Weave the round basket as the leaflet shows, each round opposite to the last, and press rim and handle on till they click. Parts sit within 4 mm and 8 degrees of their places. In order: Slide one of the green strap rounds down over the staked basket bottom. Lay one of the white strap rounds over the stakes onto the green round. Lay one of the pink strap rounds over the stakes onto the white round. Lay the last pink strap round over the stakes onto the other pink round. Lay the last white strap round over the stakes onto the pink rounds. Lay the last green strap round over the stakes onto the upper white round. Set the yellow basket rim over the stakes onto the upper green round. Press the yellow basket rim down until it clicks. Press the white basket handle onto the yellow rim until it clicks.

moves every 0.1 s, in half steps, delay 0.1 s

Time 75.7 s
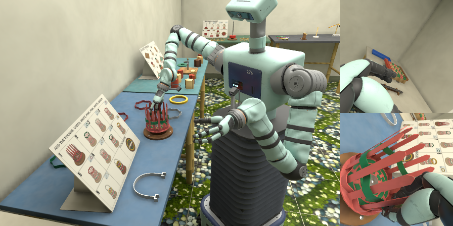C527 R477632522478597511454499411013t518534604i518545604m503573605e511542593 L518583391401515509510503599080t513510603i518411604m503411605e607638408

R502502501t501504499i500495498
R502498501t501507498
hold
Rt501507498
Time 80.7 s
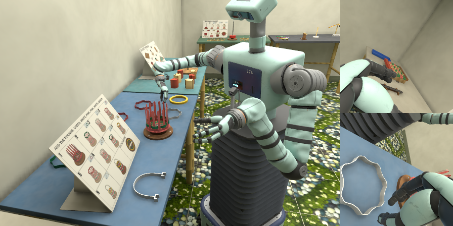C527 R483635563476596487548500412026t517524605i518553605m503573605e547588616 L518583391401515509510503599080t513510603i518411604m503411605e607638408

hold
hold
R503510499
R503526499
R502538501
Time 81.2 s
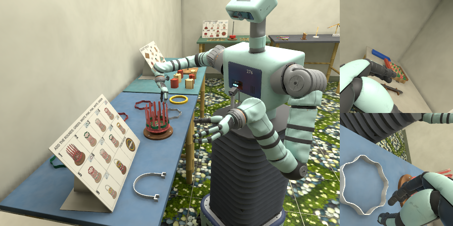C527 R483638563476596487548500412026t517524605i518553605m503573605e547589616 L518583392401515509510503599080t513510603i518411604m503411605e607638408

R502544501502502501500
R503542499
R503536499500502500500
R504526501
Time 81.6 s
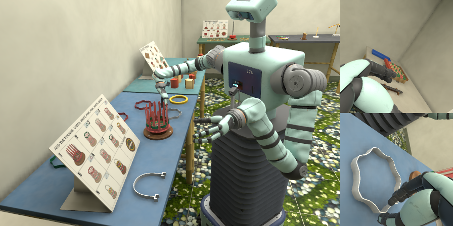C527 R483648563476596487547500412026t517524605i518553605m503573605e547595614 L518583392402515509510503599080t513510603i518411604m503411605e607638408

R503516499
R503512499
R503506499
R503502499
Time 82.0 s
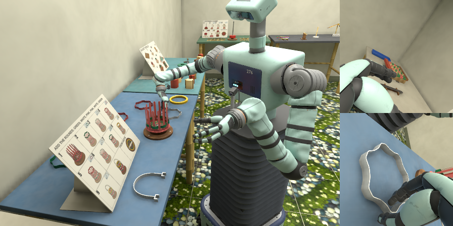C527 R483652563476596487546500411026t517524605i518553605m503573605e548598613 L518583392401515509510503599080t513510603i518411604m503411605e607638408

hold
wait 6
Rt499507499i500497500
hold
hold
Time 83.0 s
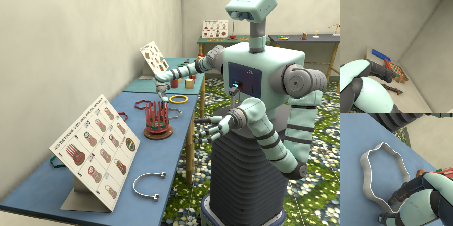C527 R483653563476596487546500411025t517525605i518552605m503573605e548598612 L518583392401515509510503599080t513510603i518411604m503411605e607638408

Rt501506499i500496499
Rt501506499i500496499
Rt501506499i500496499
Rt501503499i500496499
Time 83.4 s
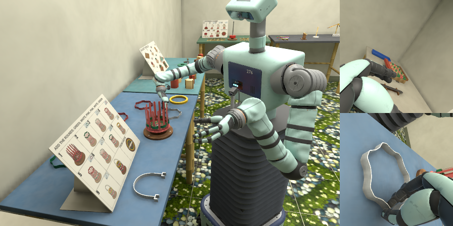C527 R483653563476596487546500411015t517533604i518548604m503573605e548598612 L518583392401515509510503599080t513510603i518411604m503411605e607638408

Rt501503499i500496499
Rt501504499
Rt501506498i500495498
Rt501507498i499495498
Rt501507498
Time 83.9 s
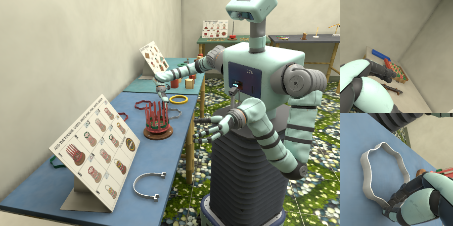C527 R483653563476596487546500411012t518535604i518546604m503573605e548598612 L518583392401515509510503599080t513510603i518411604m503411605e607638408

R503494499
R503484499
R502472497
R502446494499502502500
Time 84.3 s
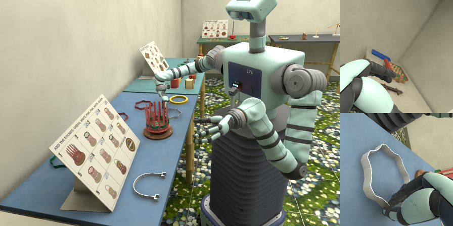C527 R483651563476596487546500411011t518536604i517546604m503573605e548598613 L518583392401515509510503599080t513510603i518411604m503411605e607638408

R499422490499504502500
R497410486500506500500
R498406482500506500500
R497404476500508500500
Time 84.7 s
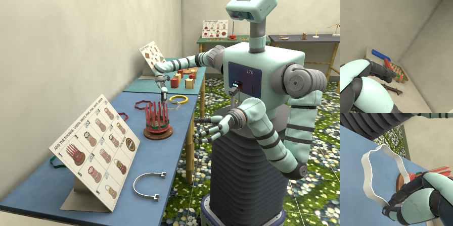C527 R483634561475596489543501410011t518536604i517546604m503573605e547589616 L518583392401515509510503599080t513510603i518411604m503411605e607638408

R495404472498510499500
R492408466498512499500
R491410460500514500500
R490414454500518500500
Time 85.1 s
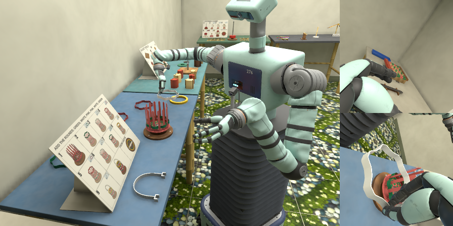C527 R481614554474596491535501406011t518536604i517546604m503573605e543578617 L518583392401515509510503599080t513510603i518411604m503411605e607638408

R487418448500520500500
R485426439497522501500
R482438430497524501500
R480458419499528502500
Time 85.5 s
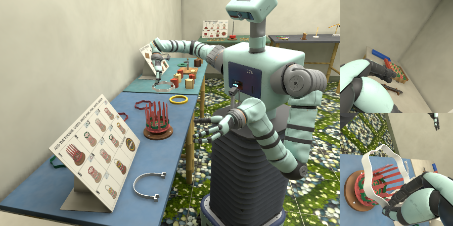C527 R478597542473596495520500402011t518536604i517546604m503573605e536569615 L518583392401515509510503599080t513510603i518411604m503411605e607638408

R480482414499528502500
R482512423499524502500
R485536437499518502500
R490542457499510502500
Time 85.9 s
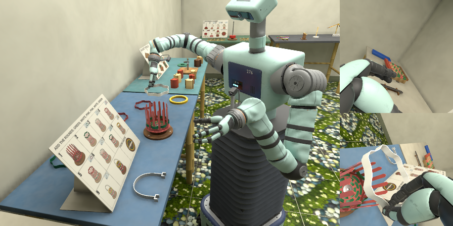C527 R473596525473596501500501400011t518536604i517546604m503573605e524556609 L518583391401515509510503600080t513510603i518411604m503411605e607638408

R495534475496506502500
R499518490
R503504499499500502500
hold
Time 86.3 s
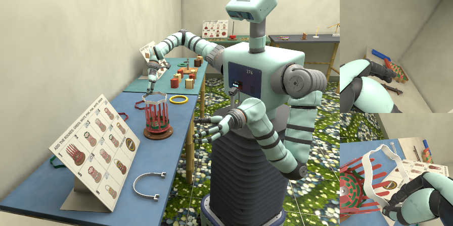C527 R471603520472596501496500400011t518536604i517546604m503573605e520550604 L518583391401515509510503599080t513510603i518411604m503411605e607638408

hold
R500512500498496499500
R499526502494494498500
R501532503494494498500
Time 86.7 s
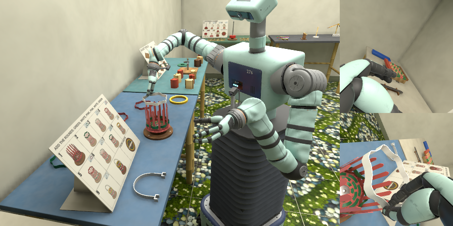C527 R471605520473596499498499400011t518536604i517546604m503573605e520550604 L518583391401515509510503599080t513510603i518411604m503411605e607638408

R502534504495494497500
R503528502
R503522499
R504520498
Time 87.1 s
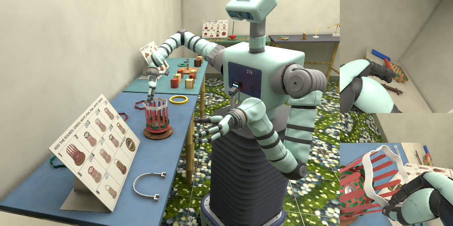C527 R471613520475597495501496400011t518536604i517546604m503573605e519550603 L518583392402515509510503599080t513510603i518411604m503411605e607638408

R506520499
R503530499
R503542499
R503546499e476478472
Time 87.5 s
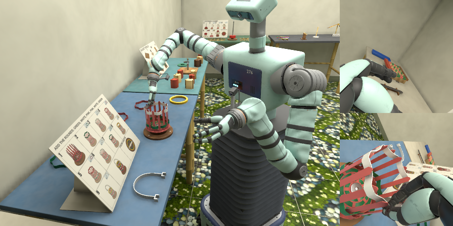C527 R471620520475597495502496400011t518536604i517546604m503573605e517547601 L518583392401515509510503599080t513510603i518411604m503411605e607638408

R503546499e474484470
R502542501e476490472
R504534501
R504522501
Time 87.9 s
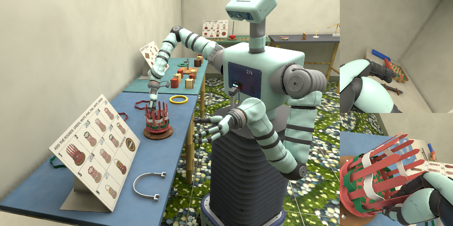C527 R471629520475597495502496400011t518536604i517546604m503573605e511544594 L518583391401515509510503599080t513510603i518411604m503411605e607638408

R503510499
hold
hold
hold
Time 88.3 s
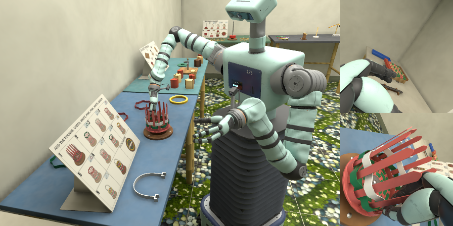C527 R471633520475597495502496400011t518536604i517546604m503573605e510544592 L518583392401515509510503599080t513510603i518411604m503411605e607638408

Rt503495501i499502500
Rt504495501
Rt505495501i499502500
Rt503495500i500502500
Rt499496500i500502500
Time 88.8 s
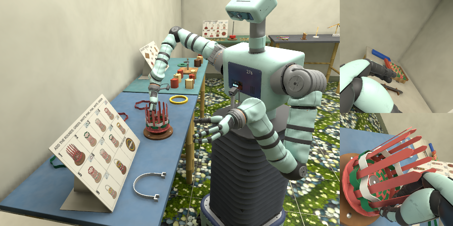C527 R471633520475597495502496400016t521532605i517548604m503573605e510544592 L518583391401515509510503599080t513510603i518411604m503411605e607638408

Rt497496500i501502500
Rt496496500i501502500
Rt497496500i501504501
Rt498497500
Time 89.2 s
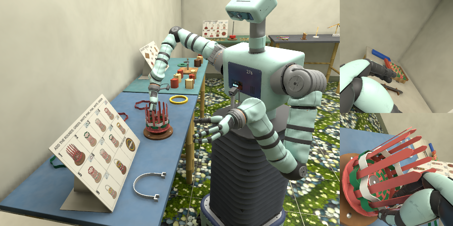C527 R471633520475597495502496400022t520527605i517550604m503573605e510544592 L518583391401515509510503599080t513510603i518411604m503411605e607638408

Ri500502501
hold
Rt499500500
R503494499
R503480499
R503462499
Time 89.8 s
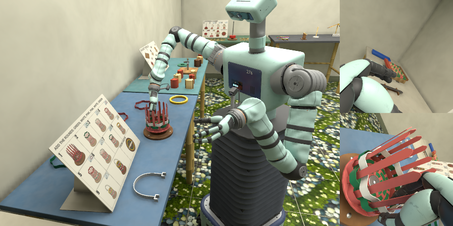C527 R471633520475597495502496400026t518524605i518553605m503573605e510544592 L518583391401515509510503599080t513510603i518411604m503411605e607638408

R506446499
R506436499
R504432501
R504430501
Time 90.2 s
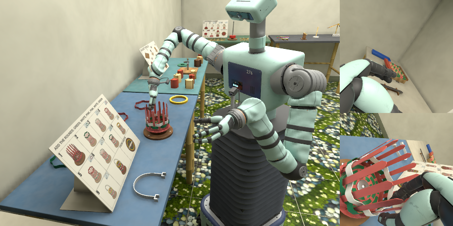C527 R471623520474597495501496400026t517524605i517553605m503573605e515546599 L518583391401515509510503599080t513510603i518411604m503411605e607638408

R512428496
R522424493
R533422491
R541424489500498500500
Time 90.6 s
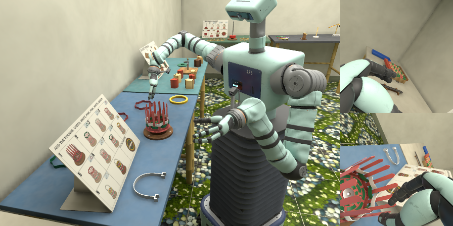C527 R473607520474597495501496400026t517525605i517553605m503573605e521553605 L518583392401515509510503599080t513510603i518411604m503411605e607638408

R537438491
R529454493
R515474496
hold
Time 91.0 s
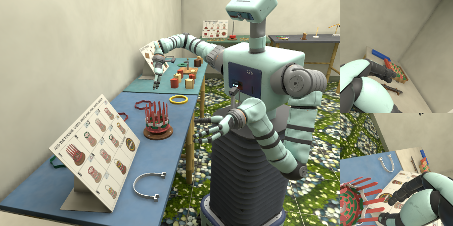C527 R480593518474596495502496400026t517524605i517553605m503573605e523556608 L518583391401515509510503599080t513510603i518411604m503411605e607638408

hold
hold
hold
R491494506499502502500
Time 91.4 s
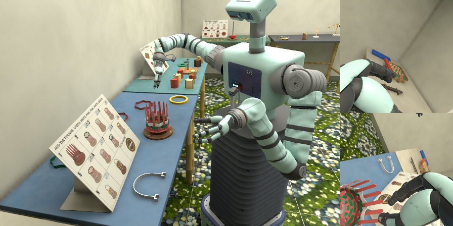C527 R481593518474597495502496400026t517524605i517553605m503573605e523556607 L518583391401515509510503599080t513510603i518411604m503411605e607638408

R459490521496508507500
R419484542494516513500e501524506
R382486568492522519500e498542506
R359496595491528520500e493558503
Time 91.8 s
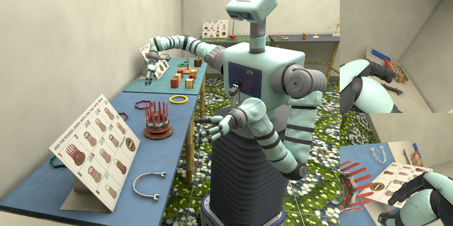C527 R467591525468594494494492401026t517525605i517553605m503573605e523559608 L518583391401515509510503599080t513510603i518411604m503411605e607638408

R351518617493532517500e487574498 Le497502501
R356548625498530513500e476582486
R369578616502526508500e465580474
R388606598506522502500e456578461
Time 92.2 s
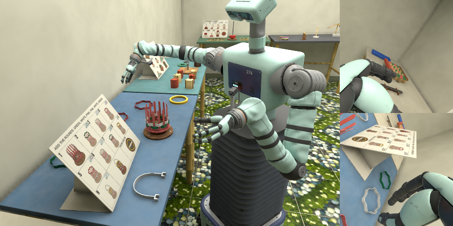C527 R437596547458591497476486404026t517525605i517553605m503573605e520574607 L518583392402515509510503599080t513510603i518411604m503411605e606638408

R413620569511514498500e453572452
R435618539513506495500
R456604516514502493500
R472580503513500495500
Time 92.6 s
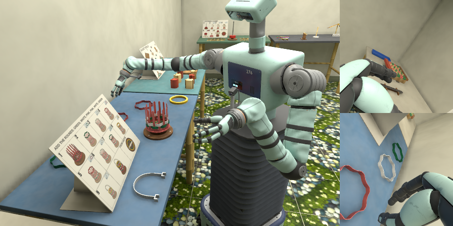C527 R415625563462592507467493406026t517524605i517553605m503573605e510589597 L518583392402515509510503599080t513510603i518411604m503411605e607638408

R485550497509498497500
R495522497506498499500
R501504498504500501500
hold
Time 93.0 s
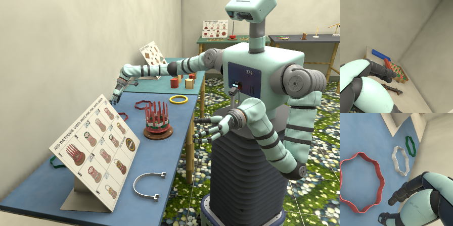C527 R412635563465593511468500405026t517524605i517553605m503573605e504594589 L518583391401515509510503599080t513510603i518411604m503411605e607638408

hold
hold
R503510499
R504526501
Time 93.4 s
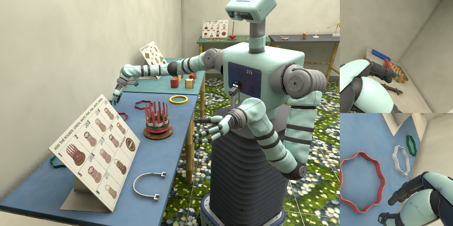C527 R412635563465593512468500405026t517524605i517553605m503573605e505594589 L518583391401515509510503599080t513510603i518411604m503411605e607638408

R504538501500502500500
R504544501
R504544501
R504536498
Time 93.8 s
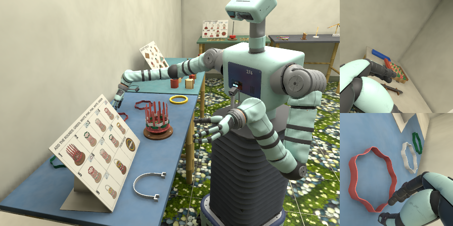C527 R412645563465593512467500406026t517524605i517553605m503573605e505599588 L518583392402515509510503599080t513510603i518411604m503411605e607638408

R504526498
R503518499
R503510499
R503504499
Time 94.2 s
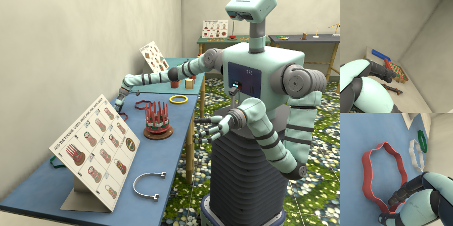C527 R412652563465593512467500406026t517524605i517553605m503573605e505602585 L518583392401515509510503599080t513510603i518411604m503411605e607638408

R503502499
R503498499
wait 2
Rt499505500i501496500
hold
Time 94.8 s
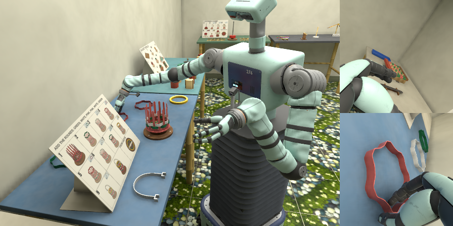C527 R412653563465593512467500406026t517524605i517553605m503573605e505603585 L518583392401515509510503599080t513510603i518411604m503411605e607638408

Rt500505500i500496499
Rt501506499i500495498
Rt501507499i499495499
Ri500496499
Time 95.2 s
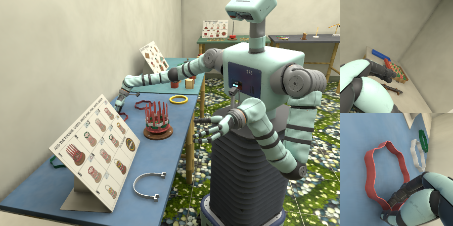C527 R412653563465593512467500406018t517530605i518548604m503573605e505603585 L518583392401515509510503599080t513510603i518411604m503411605e607638408

Ri500496499
Rt500504499i500495498
Rt501504499
Ri499495498
